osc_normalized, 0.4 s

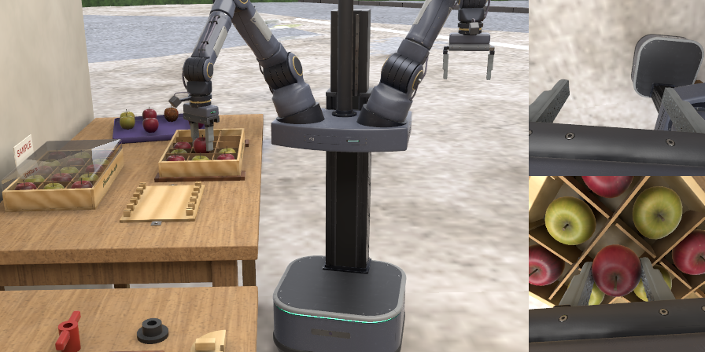R 496 -343 70, 0 0 -100, -50 -87 0, 52. L 252 400 251, 0 0 -100, 0 -100 0, 110. Base. Camera 2260 337 578, -92 -26 -31, -26 96 -3

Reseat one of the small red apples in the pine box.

[-0.001, 0.000, -0.047, 0.000, 0.000, 0.000, 0.14, 0.000, 0.000, 0.000, 0.000, 0.000, 0.000, -1.00, 0.000, 0.000, 0.000]
